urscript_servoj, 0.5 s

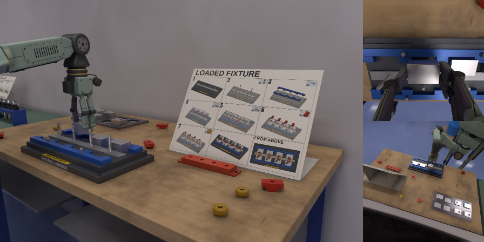R joints 89 107 -68 119 -65 100 10, 572 -162 963, 0 0 -100, 42 -91 0, 60. Torso joints 598. Base. Camera 448 -1133 1164, 44 87 -22, 89 -46 -2
servoj([1.5476, 1.8662, -1.1954, 2.0725, -1.1281, 1.7403, 0.1832])
rq_move(128)
set_torso([0.598])
set_base([0.000, 0.000, 0.0000])

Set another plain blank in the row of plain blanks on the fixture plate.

servoj([1.5513, 1.8388, -1.2368, 2.1059, -1.1688, 1.7087, 0.1919])
rq_move(149)
